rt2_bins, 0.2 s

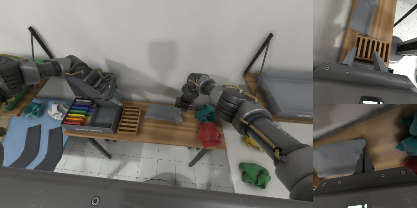R 604 -106 33, 2 7 -100, -11 -99 -8, 2. L 572 254 160, 0 -58 -82, -100 0 0, 50. Base. Head 6 54. Camera 123 7 779, 58 6 -81, 10 -99 0

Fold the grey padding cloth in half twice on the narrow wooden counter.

0 128 128 128 128 128 128 255 128 128 128 128 128 128 140 128 128 128 128 128
